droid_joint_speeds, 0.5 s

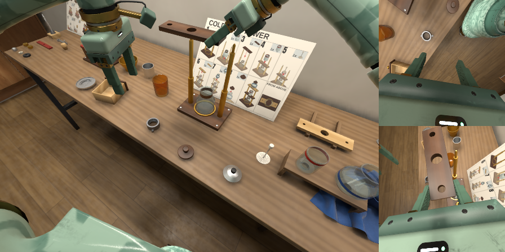R joints 98 1 -64 56 -110 84 -52, 603 121 1134, 12 69 -71, 98 -18 0, 52. L joints 106 63 -79 114 -125 130 -75, 430 297 1078, 0 -3 -100, -99 -16 1, 69. Torso joints 300. Base. Camera 153 27 1330, 59 22 -78, 35 -94 0

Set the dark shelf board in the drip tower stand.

[-0.02, 0.14, 0.01, -0.04, 0.03, -0.01, -0.07, 0.62, 0.00, 0.00, 0.00, 0.00, 0.00, 0.00, 0.00, 0.37, 0.000, 0.000, 0.000, 0.000]
